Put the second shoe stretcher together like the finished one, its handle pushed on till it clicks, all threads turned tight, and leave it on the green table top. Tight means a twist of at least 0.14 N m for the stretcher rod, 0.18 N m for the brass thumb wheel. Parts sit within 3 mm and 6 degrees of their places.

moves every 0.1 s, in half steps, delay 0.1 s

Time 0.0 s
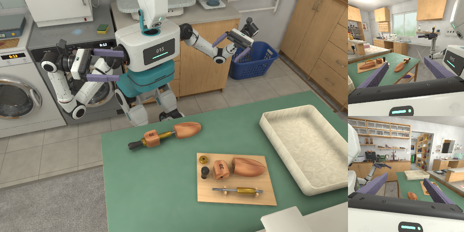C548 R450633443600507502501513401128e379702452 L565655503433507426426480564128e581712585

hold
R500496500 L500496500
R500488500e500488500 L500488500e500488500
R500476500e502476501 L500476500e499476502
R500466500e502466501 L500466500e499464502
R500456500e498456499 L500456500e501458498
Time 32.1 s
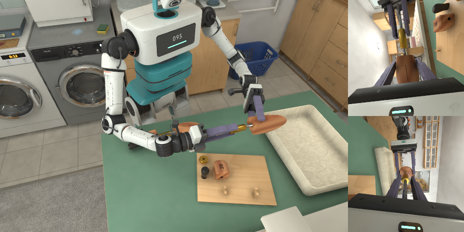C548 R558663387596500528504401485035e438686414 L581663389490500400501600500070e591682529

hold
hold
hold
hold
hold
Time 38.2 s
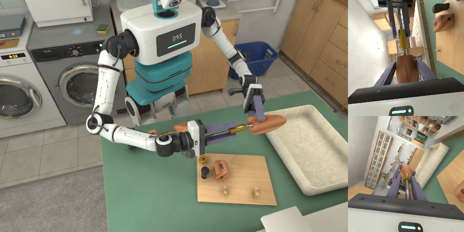C548 R558663387596500528510592463035e428675403 L581663389490500400501600500070e591682529

R500500500390502470500
R500500500390502470500
R499498502390500467500
R500500500390500467500
R500500500390500470500
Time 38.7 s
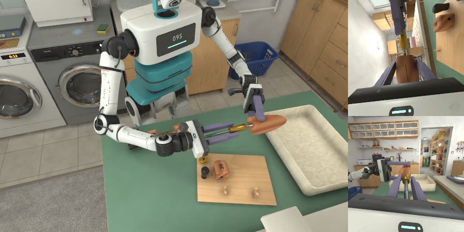C548 R558663387596499528528507404035e433681409 L581663389490500400501600500070e591682529

R499500502390500470500
R499498502389500469500
R500500500389500469500
R502500501389500469500
R500500500408500474500
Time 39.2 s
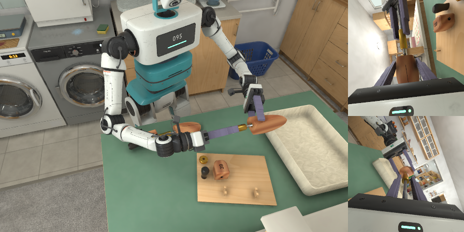C548 R558663387596499528517420442035e437685413 L581663389490500400501600500070e591682529

R500498500452500486500
R500498500485500496466
hold
hold
hold
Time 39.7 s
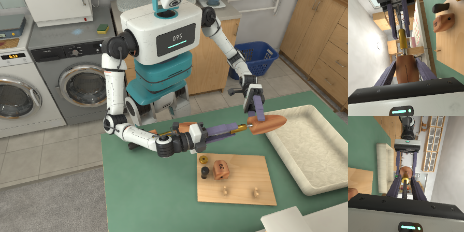C548 R558663387596500528502400492035e439686414 L581663389490500400501600500070e591682529

hold
hold
R499498502519500505500
R499498502561500516500
R500498500597500527500 L500498500499500502500
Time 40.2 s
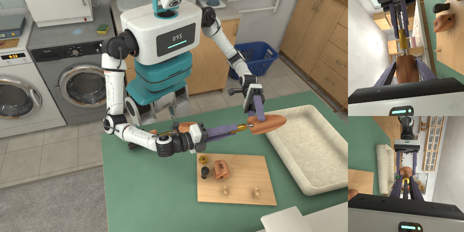C548 R558663387596500528504401486024e439686414 L581663389490500400501600500070e591682529

R500498500610500530500
R500498500610500530500e489492491
R500498500610500530500
R500498500611500531500
R500500500611500531500
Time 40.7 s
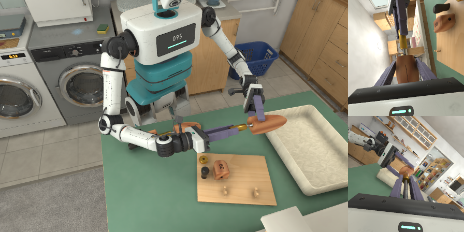C548 R559663387596500528526463411024e435683410 L581663389490499401500600499070e591682529

R500500500610500530500
R500498500610500530500
R499498502610500533500
R499498502610500533500
R500500500611500531500
